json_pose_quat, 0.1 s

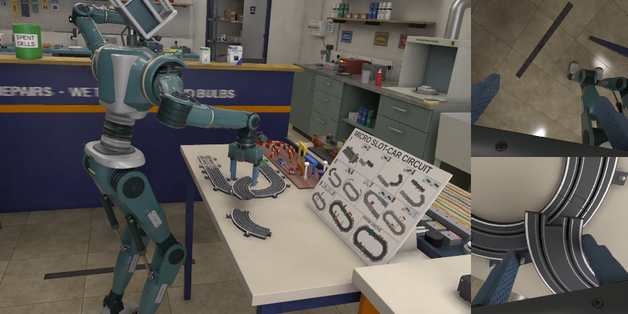R 194 -485 53, -1 0 -100, 31 -95 0, 73. L 326 445 320, 0 0 -100, 0 -100 0, 110. Base. Camera -694 -1444 581, 62 71 -33, 76 -64 6
{"right": {"position": [0.194, -0.485, 0.053], "rotation": [0.001, 0.987, 0.159, -0.003], "gripper": 0.073}, "left": {"position": [0.326, 0.445, 0.320], "rotation": [0.000, 1.000, 0.001, 0.001], "gripper": 0.110}, "base": [0.000, 0.000, 0.000]}

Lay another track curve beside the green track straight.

{"right": {"position": [0.223, -0.457, 0.053], "rotation": [0.003, 0.997, 0.072, 0.001], "gripper": 0.062}}
